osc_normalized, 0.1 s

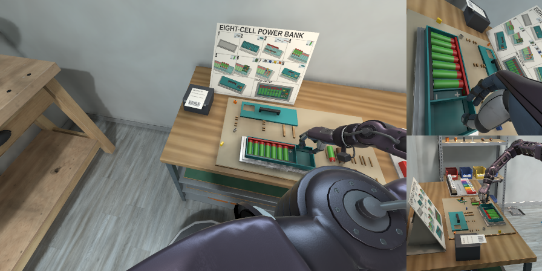R 202 -499 83, -7 0 -100, 99 9 -7, 20, tips 13 23 104, 20 55 105, 5 56 105, -8 33 56, -18 33 50. Base. Camera 111 -37 615, 49 -25 -84, -46 -89 0

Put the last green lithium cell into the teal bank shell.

[-0.004, -0.015, -0.001, 0.009, -0.005, -0.072, 0.49, 0.000, 0.000, 0.000, 0.000, 0.000, 0.000, 0.000, 0.000, 0.000, 0.000, 0.000, 0.000, 0.000, 0.000, 0.000, 0.000, 0.000, 0.000]
